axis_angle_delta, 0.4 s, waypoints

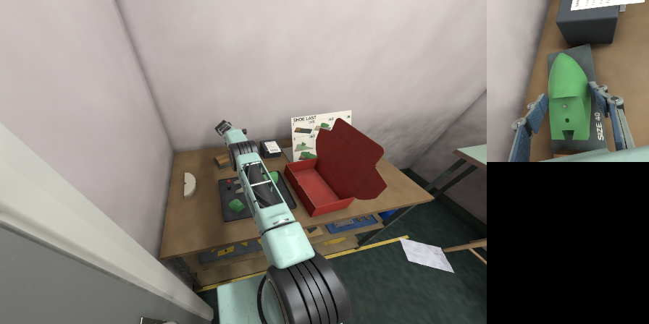R 823 -60 852, 34 -42 -84, -90 -40 -17, 81. Base. Head -13 43. Camera 0 117 1526, 71 -16 -68, -22 -98 0

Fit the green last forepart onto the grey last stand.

position: 0.0 -0.1 -0.3; rotation: -0.27 0.94 0.20 0.1; gripper: 9.9
base: 0.0 0.0 0.0
